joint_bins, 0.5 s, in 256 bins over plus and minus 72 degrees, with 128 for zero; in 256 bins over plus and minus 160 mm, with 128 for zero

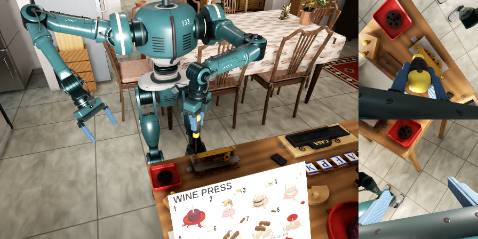R joints 7 110 -42 127 -72 22 -33, 338 -351 177, 36 37 -86, 71 -71 -1, 110. L joints 90 9 -90 77 89 -91 106, 491 -9 243, 0 1 -100, -61 79 1, 33. Torso joints 437. Base. Camera 1154 -261 816, -76 21 -61, 28 96 -1

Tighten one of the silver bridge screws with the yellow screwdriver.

128 128 128 128 128 128 128 255 128 128 128 128 128 129 29 0 129 128 128 128
